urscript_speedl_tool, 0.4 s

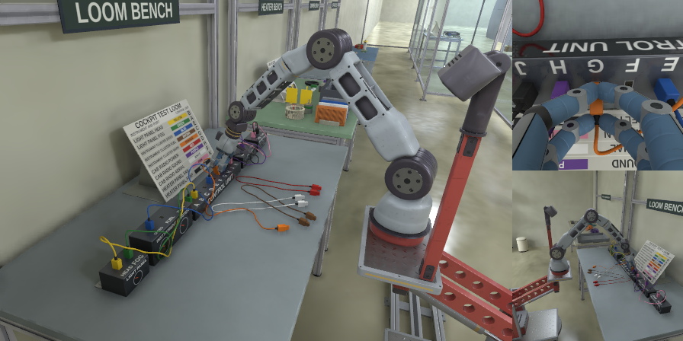R -123 598 1250, -36 93 12, -33 0 -95, 0, tips 18 -5 146, 18 6 146, -18 7 147, -18 -10 147. Base. Camera 679, 2 44 90, 100 -4 0

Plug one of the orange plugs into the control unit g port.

speedl(in_tool([0.034, -0.001, -0.017, 0.00, 0.00, 0.00]), a=5)
rq_move(255)
set_thumb([0.000, 0.000, 0.000])
set_index([0.000, 0.000, 0.000])
set_middle([0.000, 0.000, 0.000])
set_ring([0.000, 0.000, 0.000])
set_base([0.000, 0.000, 0.000])
